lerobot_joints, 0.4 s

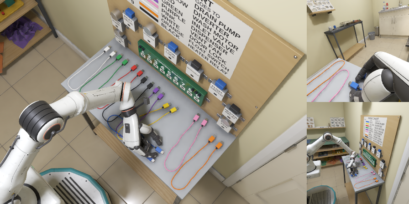R joints -1 47 91 158 -93 51, 606 -218 20, 29 -65 -70, -92 -38 -3, 15, tips 21 41 176, 21 93 178, 9 62 105, -14 57 94, -30 55 85. Torso joints 493. Base. Camera 362 -459 1368, 27 27 -92, 69 -72 -1
{"j1.pos": -1.3, "j2.pos": 47.1, "j3.pos": 91.4, "j4.pos": 158.4, "j5.pos": -93.0, "j6.pos": 50.6, "grip.pos": 11, "thumb_x.pos": 21.4, "thumb_y.pos": 41.1, "thumb_z.pos": 176.4, "index_x.pos": 21.5, "index_y.pos": 93.3, "index_z.pos": 177.8, "middle_x.pos": 8.9, "middle_y.pos": 61.9, "middle_z.pos": 105.1, "ring_x.pos": -13.8, "ring_y.pos": 56.8, "ring_z.pos": 94.0, "little_x.pos": -30.3, "little_y.pos": 55.5, "little_z.pos": 84.6, "t1.pos": 493.0, "forward.pos": 0.0, "left.pos": 0.0, "turn_left.pos": 0.0}

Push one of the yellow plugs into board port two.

{"j1.pos": -1.3, "j2.pos": 47.2, "j3.pos": 91.4, "j4.pos": 158.4, "j5.pos": -93.0, "j6.pos": 50.7, "grip.pos": 6, "thumb_x.pos": 21.4, "thumb_y.pos": 46.4, "thumb_z.pos": 176.4, "index_x.pos": 21.6, "index_y.pos": 87.8, "index_z.pos": 177.9, "middle_x.pos": 8.3, "middle_y.pos": 61.9, "middle_z.pos": 104.6, "ring_x.pos": -13.8, "ring_y.pos": 56.8, "ring_z.pos": 94.2, "little_x.pos": -29.2, "little_y.pos": 55.6, "little_z.pos": 83.9, "t1.pos": 492.8, "forward.pos": 0.0, "left.pos": -0.2, "turn_left.pos": 0.0}
